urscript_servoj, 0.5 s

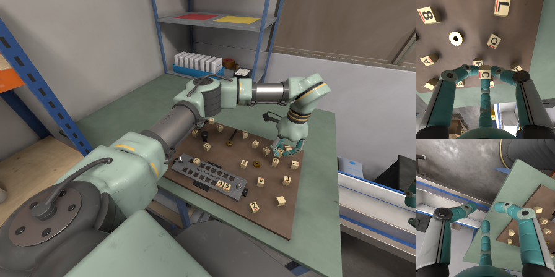R joints 108 43 -95 106 -113 114 112, 474 -214 1083, 0 0 -100, -5 100 0, 38, tips 0 -27 147, 23 14 147, -23 14 147. L joints 88 19 -86 76 -131 114 51, 578 90 983, 1 0 -100, 85 52 1, 18, tips 0 18 147, 18 -11 147, -11 -6 146. Torso joints 392. Base. Head 38 43. Camera 93 50 1432, 57 45 -69, 62 -79 0
servoj([1.8805, 0.7574, -1.6657, 1.8536, -1.9792, 1.9813, 1.9573]) # right
rq_move(187) # right
set_thumb([0.000, -0.027, 0.147]) # right
set_index([0.023, 0.014, 0.147]) # right
set_middle([-0.023, 0.014, 0.147]) # right
servoj([1.5407, 0.3330, -1.4939, 1.3347, -2.2805, 1.9884, 0.8908]) # left
rq_move(222) # left
set_thumb([0.000, 0.018, 0.147]) # left
set_index([0.018, -0.011, 0.147]) # left
set_middle([-0.011, -0.006, 0.146]) # left
set_torso([0.392])
set_base([0.000, 0.000, 0.0000])
set_head([0.6650, 0.7530])

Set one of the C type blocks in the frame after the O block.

servoj([1.8724, 0.7587, -1.6662, 1.8555, -1.9839, 1.9759, 1.9604]) # right
rq_move(186) # right
servoj([1.4710, 0.7823, -1.4263, 1.9461, -2.3128, 2.0662, 1.0954]) # left
rq_move(249) # left
set_thumb([0.000, 0.014, 0.145]) # left
set_index([0.014, -0.008, 0.145]) # left
set_middle([-0.008, -0.005, 0.145]) # left
set_torso([0.395])
set_base([0.000, 0.000, 0.0002])
